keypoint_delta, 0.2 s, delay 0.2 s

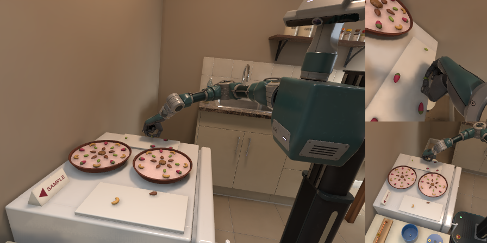R -119 406 867, 1 100 2, -97 0 22, 0, tips 17 35 105, 19 56 108, 6 43 70, -10 40 62, -21 39 56. Base. Camera 432, 3 33 94, 100 -9 0

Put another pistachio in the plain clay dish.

R513474391501500491498500509t501503499i500497499m500500497r500501497l500502497 B500500500
